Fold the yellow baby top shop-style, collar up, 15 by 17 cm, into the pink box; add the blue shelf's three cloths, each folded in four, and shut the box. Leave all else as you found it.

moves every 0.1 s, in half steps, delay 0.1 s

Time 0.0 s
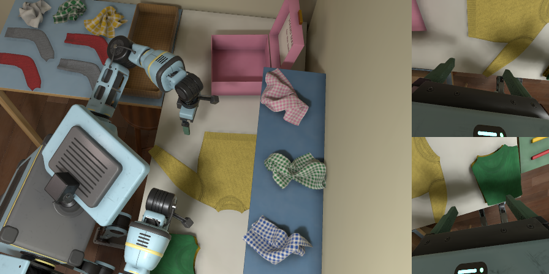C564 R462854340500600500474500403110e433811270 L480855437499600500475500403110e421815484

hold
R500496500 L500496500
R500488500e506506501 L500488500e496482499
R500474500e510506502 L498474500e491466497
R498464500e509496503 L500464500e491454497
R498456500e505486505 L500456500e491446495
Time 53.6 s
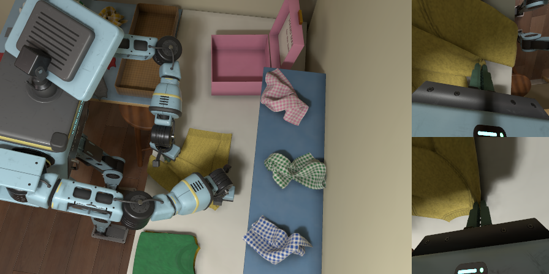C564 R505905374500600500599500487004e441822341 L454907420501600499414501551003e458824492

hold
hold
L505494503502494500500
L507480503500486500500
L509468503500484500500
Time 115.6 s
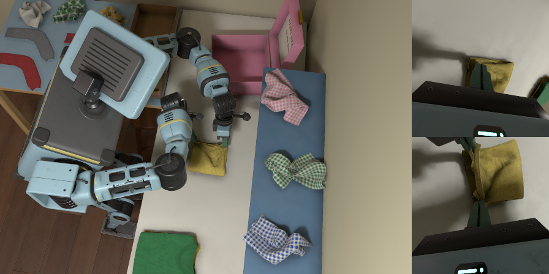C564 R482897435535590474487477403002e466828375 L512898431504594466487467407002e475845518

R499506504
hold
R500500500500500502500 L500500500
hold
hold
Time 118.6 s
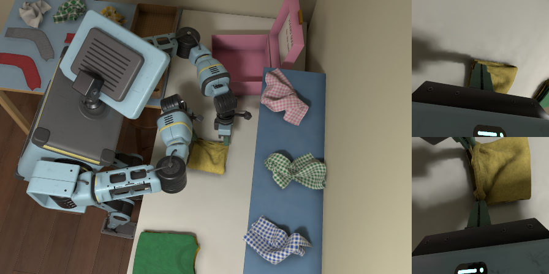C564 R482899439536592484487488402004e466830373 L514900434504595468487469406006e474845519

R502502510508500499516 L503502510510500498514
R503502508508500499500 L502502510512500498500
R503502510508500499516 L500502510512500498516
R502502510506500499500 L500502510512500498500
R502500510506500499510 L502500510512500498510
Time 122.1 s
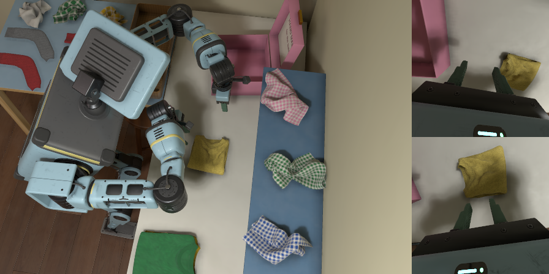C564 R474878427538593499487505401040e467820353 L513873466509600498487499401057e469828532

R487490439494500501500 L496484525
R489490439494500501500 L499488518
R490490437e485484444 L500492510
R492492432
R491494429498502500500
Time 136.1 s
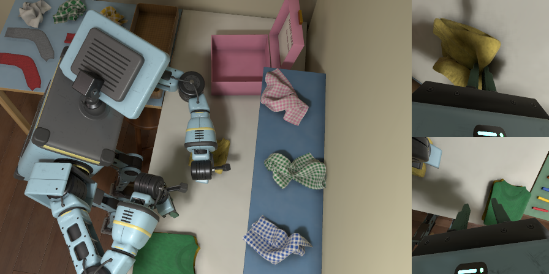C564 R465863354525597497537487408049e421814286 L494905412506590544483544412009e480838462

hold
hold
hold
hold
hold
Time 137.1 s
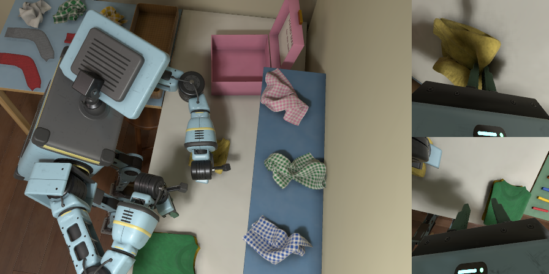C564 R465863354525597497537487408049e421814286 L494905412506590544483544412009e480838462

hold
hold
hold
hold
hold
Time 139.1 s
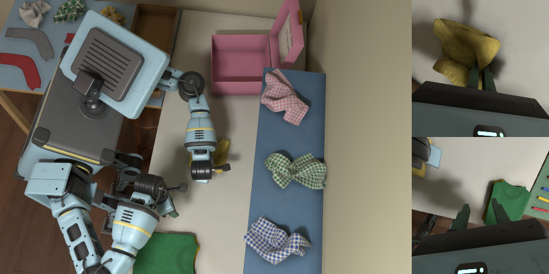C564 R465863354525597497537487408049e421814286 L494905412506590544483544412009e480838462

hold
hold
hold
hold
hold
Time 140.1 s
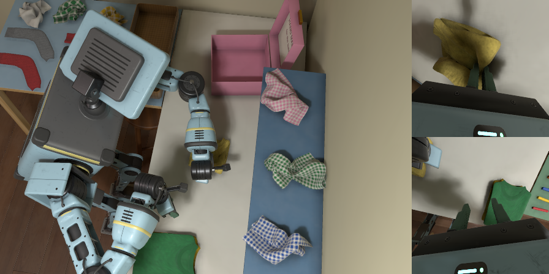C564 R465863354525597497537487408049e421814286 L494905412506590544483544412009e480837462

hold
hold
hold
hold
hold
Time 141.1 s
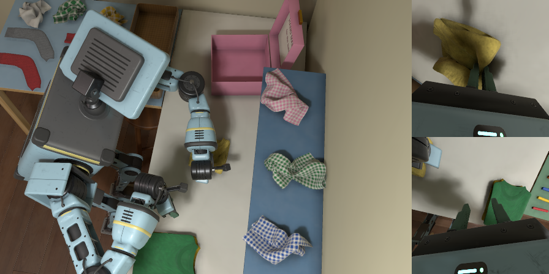C564 R465863354525597497537487408049e421814286 L493905412506589545483545412009e480837461

L503480506508500497500e500472486
L501474506510500497500e498472488
L501470508510500497500e498464486
L501470508510502497500e496456486
L503470508510502497500e494454487
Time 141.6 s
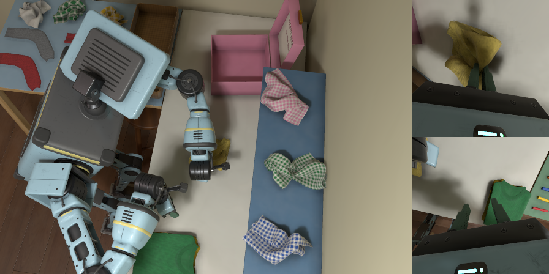C564 R465863354525597497537487408049e421814286 L494898414509585551484552416008e480827458

L503468508510500497500e494460487
L502468510e498468500
L502468510498500500500e502468514
L504468514e502464516
L502468516496500501500e501456518
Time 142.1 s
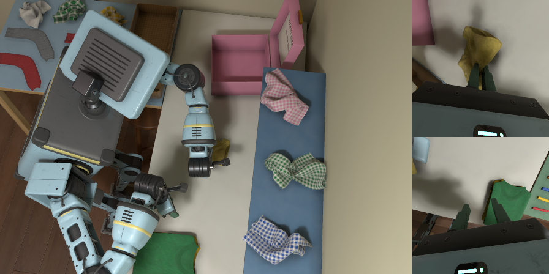C564 R465862354526597497537487408049e421814286 L495890416510584553484554418008e479819458

L503466518e501464520
L505462519496500501500e502468528
L503466522496500503500e503474532
L506464523
L506462523498498500500
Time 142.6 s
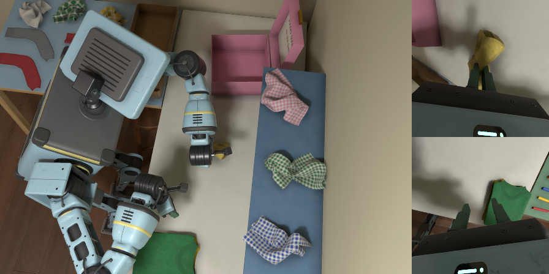C564 R465863354525597497537487408049e421815286 L496880422510586551484552416008e480809466

L505462521496500501500
L505462521496506503500
L506462523498510502500
L506460523498512500500
L506458525496512501500
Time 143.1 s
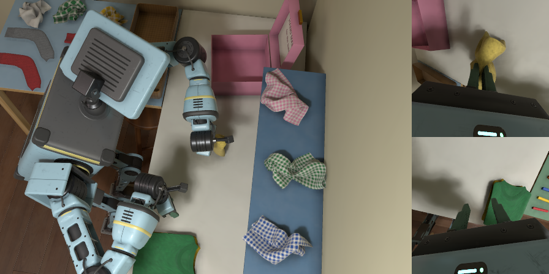C564 R465863354525597497537487408049e421814286 L498870428512587547478548415008e480803476

L506456525496514503500
L506458525498514502500
L506458527498512502500
L507458529498512502500
L507460529496514501500
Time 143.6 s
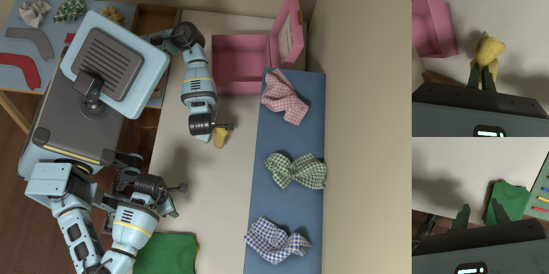C564 R465863354525597497537487408049e421814286 L499858435516589542467545417008e478797487

L507464531496514501500
L509466533496512503500
L509470535498512502500
L512472537500516500500
L512474541500520500500
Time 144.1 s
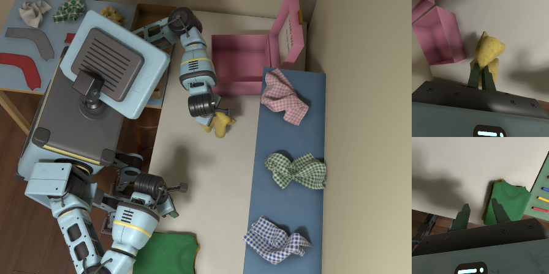C564 R465863354525597497537487408049e421814286 L502849444521591537456543421008e475793499

L515474544500522502500
L517474548500522502500
L518476552500522500500
L518476554500520500500
L521476556500520500500e475500559
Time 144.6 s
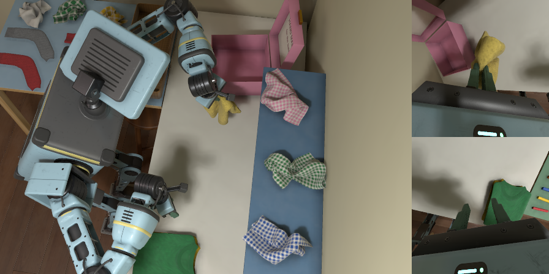C564 R465863354525597497537487408049e421814286 L506843458527591532441542431008e471793514

L523478557500522502500e472500557
L525482559500522502500
L525484559500520500500
L525486557500520500500
L525486557500522500500
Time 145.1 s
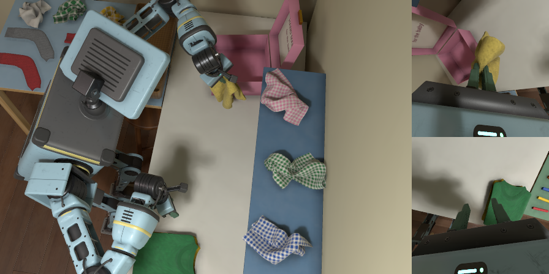C564 R465863354525597497537487408049e421814286 L513838473532591525428541444008e463796529

L525490555500522500500
L525494555500522500500
L525498555502520502500e473512536
L527500555502518500500
L529500556500518500500
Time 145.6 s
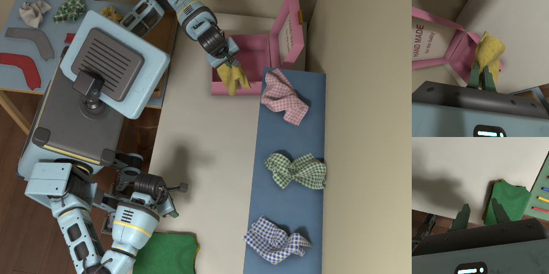C564 R465863354525597497537487408049e421815286 L520837488536591519419541458008e456800540

L531500558500518500500
L533500560500516500500
L535500559500518500500
L535502559502518500500
L535502559502518500500e484510517
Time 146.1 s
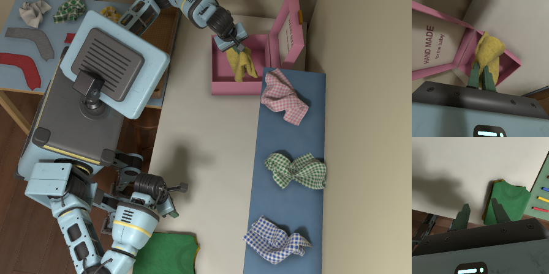C564 R465863354525597497537487408049e421815286 L529837505539591512413541472008e451806547

L535502557500518500500e484506515
L535500555500518500500
L532500552500518500500
L529500546500518500500
L527502542502518498500
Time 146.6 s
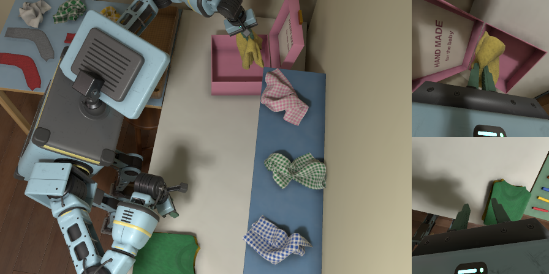C564 R465863354525597497537487408049e421814286 L538838519540592506409540487008e449808549

L524502537502516498500
L519500530500516500500
L514500522500516500500
L508500511502512500500
L503498504
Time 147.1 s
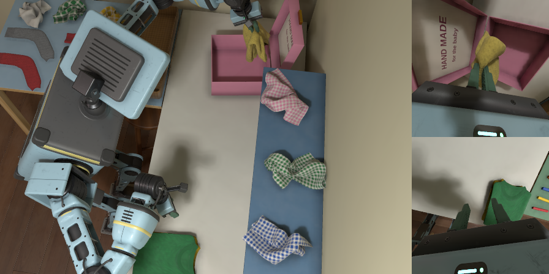C564 R465863354525597497537487408049e421814286 L542838527541591500409541500008e450809549

L500498498500500500500
hold
hold
hold
hold
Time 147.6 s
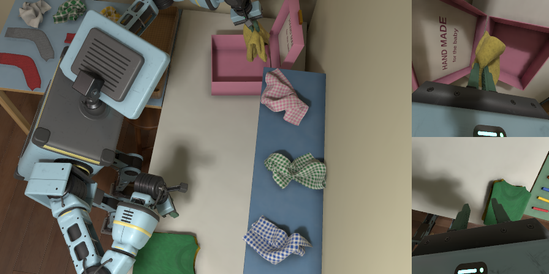C564 R465863354525597497537487408049e421814286 L542838526541591500409541500008e450809549

hold
hold
hold
hold
hold
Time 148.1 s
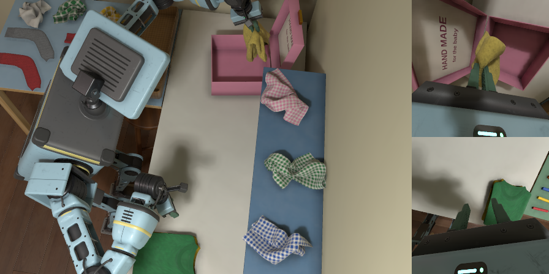C564 R465863354525597497537487408049e421814286 L542838526541591500409541500008e450809549

hold
hold
hold
hold
hold
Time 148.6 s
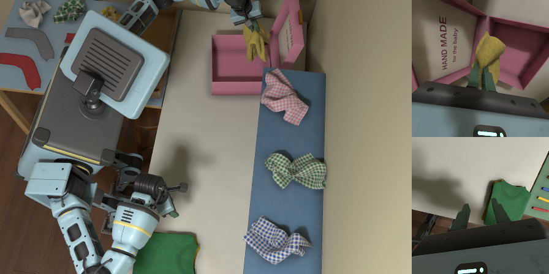C564 R465863354525597497537487408049e421814286 L542838526541591500409541500008e450809549

hold
hold
L496510501
L490520500
L486530500
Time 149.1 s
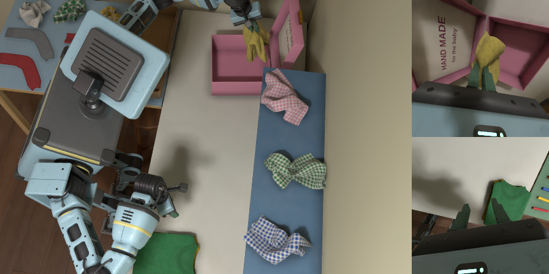C564 R465863354525597497537487408049e421814286 L542839526541591500409541500008e449810549

L484534500
L484538500
L486538500
L488540500e482510513
L490540502
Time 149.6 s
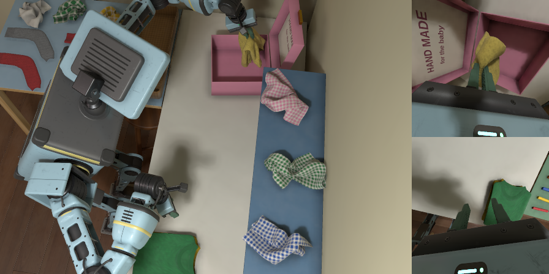C564 R465863354525597497537487408049e421815286 L537850526541591501409541500008e445814554

L494538499
L496540501
L498542500
L498544500
L498544498498502500500
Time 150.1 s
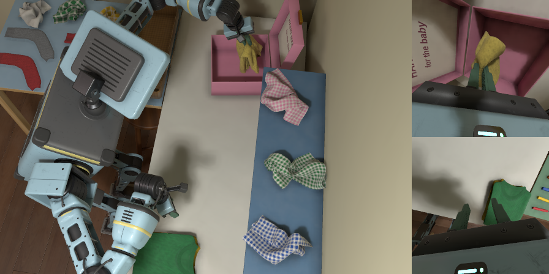C564 R465863354525597497537487408049e421815286 L536861527541591501409541500008e443818555

L498544500
L498544500
L498542500
L498538500
L498536500
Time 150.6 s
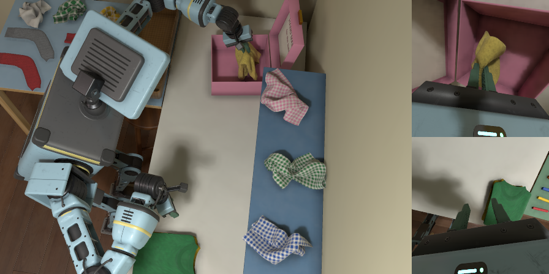C564 R465863354525597497537487408049e421815286 L536872527540591500409540500008e442821556

L494532499e499504504
L490530500e495502505
L488526500500500500500e493502505
L484526500500500502500
L480524499
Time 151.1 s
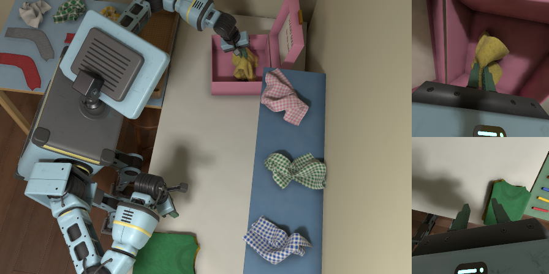C564 R465863354525597497537487408049e421814286 L533881527540592500408540500008e441823557

L478524499
L480524499500500502500
L482522501
L482520501501500506500
L482520501499500508500
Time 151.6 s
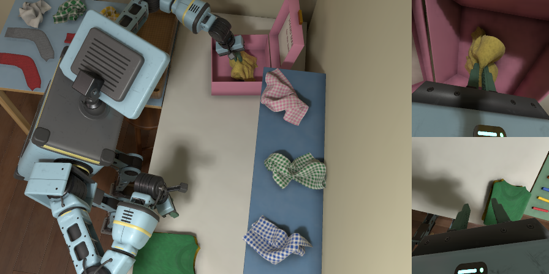C564 R465863354525597497537487408049e421814286 L527887527538593500407538500008e438824559

L482520499500500510500
L480520501500500512500
L482518499500502512500
L484516500500502510500
L484514500502500510500
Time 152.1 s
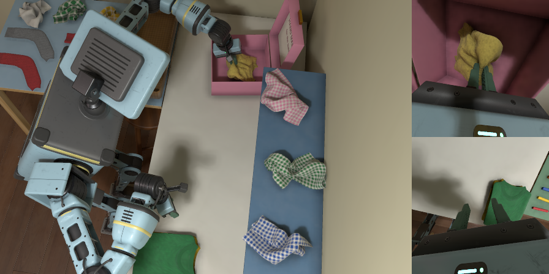C564 R465863354525597497537487408049e421814286 L522892526529596500404529500008e438825559

L484514500502500510500
L486514498500500510500
L486514500500500512500
L488514500500500512500
L488512500500500510500
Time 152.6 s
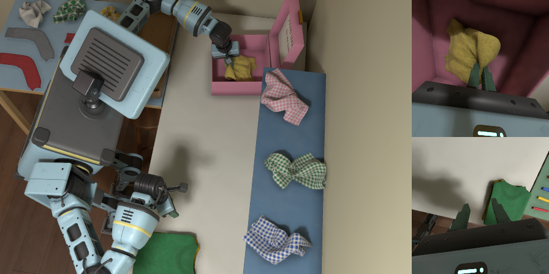C564 R465863354525597497537487408049e421814286 L518895526519598500402519500008e440826558

L488510502502500510500
L488510500502500510500
L492508499500500510500
L492506501500500510500
L496504501499500508500
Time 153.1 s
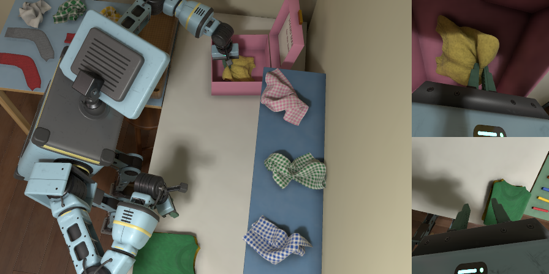C564 R465863354525597497537487408049e421814286 L516898526510599500401510500008e442826557

L498502500
hold
hold
hold
hold
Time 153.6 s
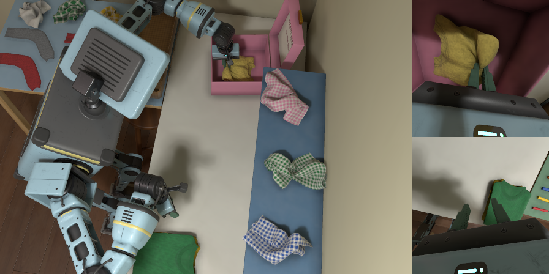C564 R465863354525597497537487408049e421814286 L516898526509600500400509500008e442826556

hold
L496500501500500502505
L494500501500500502512
L492500499501500504500
L490502500501500504510
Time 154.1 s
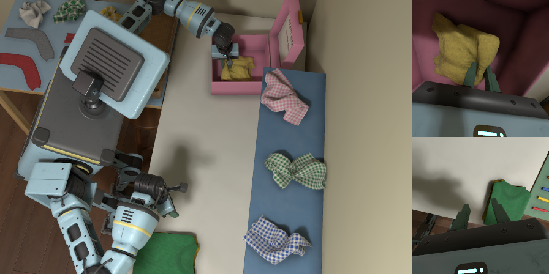C564 R465863354525597497537487408049e421814286 L514898527507600500400507500020e442826557

L490502500501500504500
L490502500501500504510
L490500500
L492500501498500502500
hold
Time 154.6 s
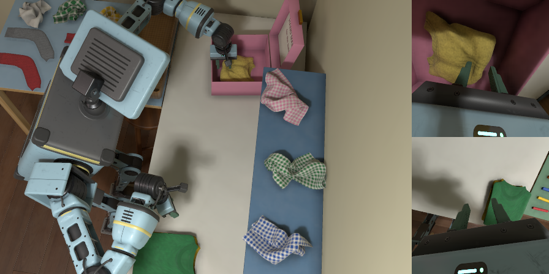C564 R465863354525597497537487408049e421814286 L512898526504600500400504500040e441826557

L498498500500500502500
L500492500
L502484500500500502500
L502474500
L502466500500500502500e502486500
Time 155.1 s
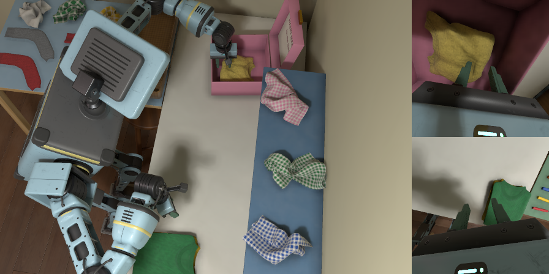C564 R465863354525597497537487408049e421814286 L512896527503600500400503500040e441826557

L502460500501500504500e504482497
L504456499
L504458499500500502500
L504460501500500502510
L508460501
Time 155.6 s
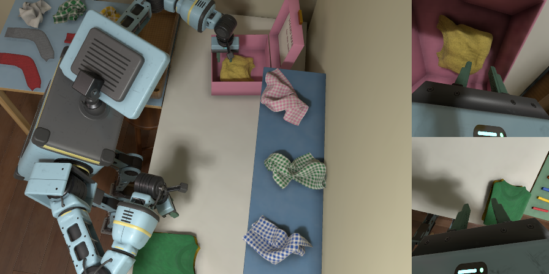C564 R465863354525597497537487408049e421814286 L513885526501600500400501500040e442822556

L512460502500500500515
L516460502
L519460503500500500510
L523458505
L525458506500500502510
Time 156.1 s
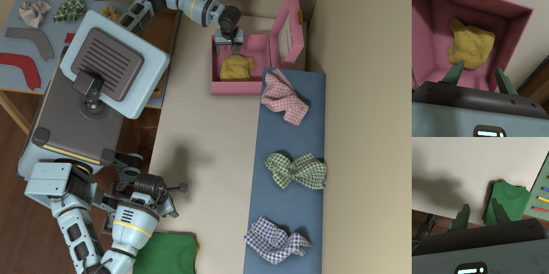C564 R465863354525597497537487408049e421814286 L517874527500600500400500500070e444819555

L527460506
L527462504500500500510e518478483
L523464505
L521468505500500498510
L519476503500500500500
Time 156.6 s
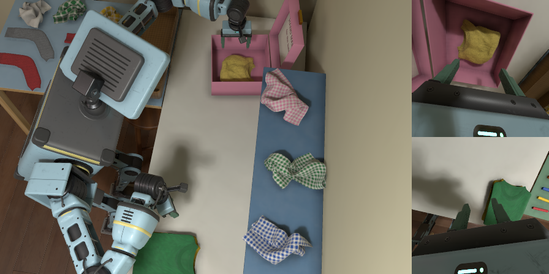C564 R465863354525597497537487408049e421814286 L524863529500600500400500500100e450814550

L512482502
L506490501
hold
hold
L500500500
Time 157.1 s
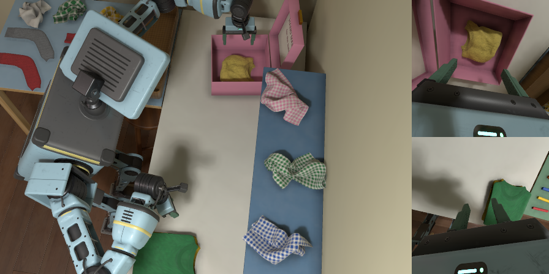C564 R465863354525597497537487408049e421814286 L526860529500600500400500500100e452813548

L500500502500498500500
L493504509500488500500
L482510517500480500500
L475514524500476500500
L472514529500474500500
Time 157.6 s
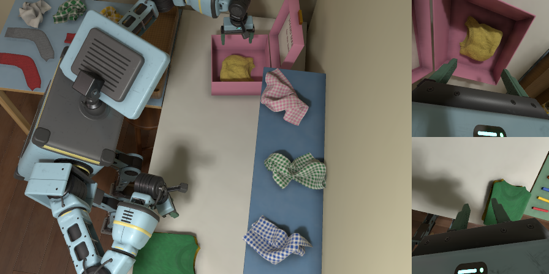C564 R465863354525597497537487408049e421814286 L523862532500600500401500488100e449815551

L470516531500472500500
L467518533500474500500
L465518536500474500500
L463518536500474500500
L463518536500474500500
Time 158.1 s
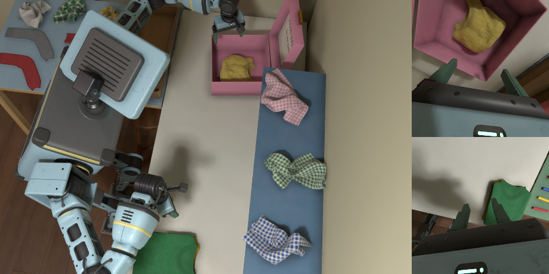C564 R465863354525597497537487408049e421814286 L515866540500600500406500466100e441818556

L463520538500474500500
L465518536500474500500
L469516533500474500500
L472514529500474500500
L474514526498474500500
